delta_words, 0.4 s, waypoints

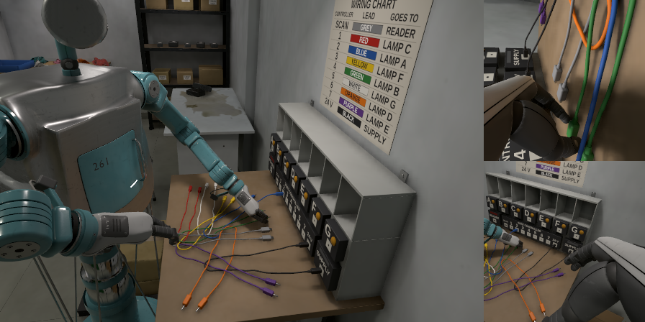R -180 397 430, -6 85 52, 97 -8 24, 96, tips 15 -12 123, 21 106 124, 4 106 125. L 96 678 872, 60 74 29, -43 0 90, 14, tips 15 -27 125, 15 -67 126, 7 -43 74. Base. Camera 692, 1 46 89, 100 -3 0

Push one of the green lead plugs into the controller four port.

R right 0t500500500 L right 0 close 14t500490500i501511500m500500499 B500500500
